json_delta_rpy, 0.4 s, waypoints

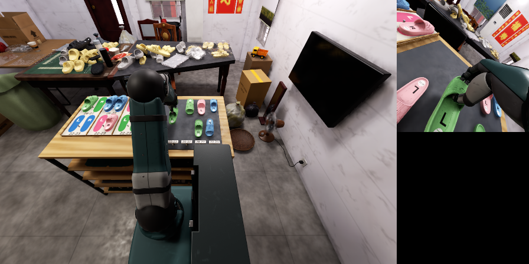R 108 -630 108, 3 -7 -100, 1 -100 7, 32, tips 16 23 124, 21 70 125, 4 70 125. Base. Head -90 50. Camera -61 96 746, 0 -64 -77, -100 0 0

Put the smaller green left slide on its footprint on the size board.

{"arm": {"position": {"x": 0.4, "y": 0.0, "z": 0.0}, "rotation": {"roll": 0.0, "pitch": 0.1, "yaw": 0.0}, "grip": 0.18, "thumb": {"thumb_x": 0.8, "thumb_y": 9.0, "thumb_z": -1.1}, "index": {"index_x": -0.4, "index_y": -7.6, "index_z": -1.3}, "middle": {"middle_x": 0.1, "middle_y": -4.5, "middle_z": -1.3}}, "base": {"forward": 98.9, "left": -0.1, "turn_left": -0.1}, "head": {"pan": 0.1, "tilt": 0.0}}
